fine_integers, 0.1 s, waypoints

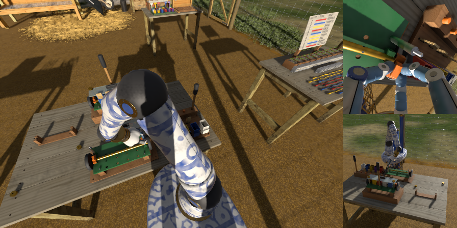R 406 137 133, 21 -44 -87, -4 -89 45, 7, tips 0 -18 146, 8 5 145, -5 5 145. Base. Camera 12 123 784, 60 -23 -77, -36 -93 0
40643,13703,13339,26595,203,2953,667,0,-1770,14625,770,457,14459,-500,538,14498,0,0,0

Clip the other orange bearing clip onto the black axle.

40697,13777,13267,26624,224,2970,0,0,325,13457,243,-822,13851,198,-1163,13599,0,-7,1
